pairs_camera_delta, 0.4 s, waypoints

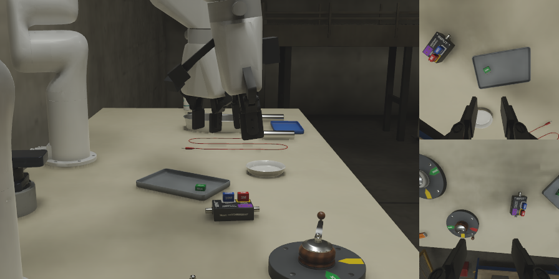R 56 -28 770, 13 96 24, -9 -23 97, 70. L -6 -42 1034, -1 97 24, -76 -16 63, 38. Camera 349, 0 -97 -23

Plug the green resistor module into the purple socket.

R: position x=-8 y=+55 z=+22 rotation rx=+0.7 ry=+1.2 rz=-4.3 grip=-3 | L: position x=-15 y=+84 z=-14 rotation rx=-0.3 ry=-28.2 rz=-7.5 grip=-6
